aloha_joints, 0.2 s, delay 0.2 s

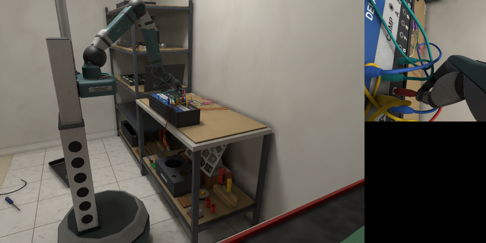R joints -8 40 128 -42 -50, 583 55 953, 48 -40 -78, 70 71 6, 0, tips 15 43 124, 16 52 126, 6 44 72. Torso joints 736. Base. Camera -73 -1338 1339, 40 85 -35, 91 -42 0
[-0.136, 0.693, 2.234, -0.727, -0.875, 0.00, 0.015, 0.043, 0.124, 0.016, 0.052, 0.126, 0.006, 0.044, 0.072, 0.736, 0.000, 0.000, 0.000]

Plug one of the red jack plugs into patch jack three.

[-0.130, 0.754, 2.208, -0.750, -0.871, 0.00, 0.019, 0.074, 0.108, 0.023, 0.018, 0.107, 0.006, 0.044, 0.067, 0.735, 0.000, 0.000, 0.000]
